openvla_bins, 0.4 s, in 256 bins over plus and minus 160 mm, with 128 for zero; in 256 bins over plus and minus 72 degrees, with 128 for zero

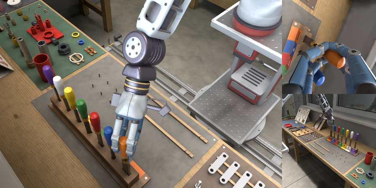R -42 137 625, -20 96 21, -19 18 -97, 0, tips 19 -5 146, 18 4 145, -18 4 145, -18 -6 145. Camera 786, 0 -63 -78

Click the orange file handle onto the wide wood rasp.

128 137 141 128 128 128 0 128 128 128 128 128 128 128 128 128 128 128 128
